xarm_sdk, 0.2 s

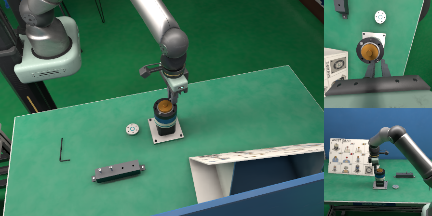R 445 -414 145, 0 0 -100, -16 99 0, 17. Camera 291 -962 827, 13 60 -79, 97 -23 -2
arm.set_servo_cartesian([444.5, -414.3, 145.3, 179.9, 0.0, -170.7])
arm.set_gripper_position(130)

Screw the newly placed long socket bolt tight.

arm.set_servo_cartesian([443.1, -411.6, 145.3, 179.9, 0.0, -148.2])
arm.set_gripper_position(168)
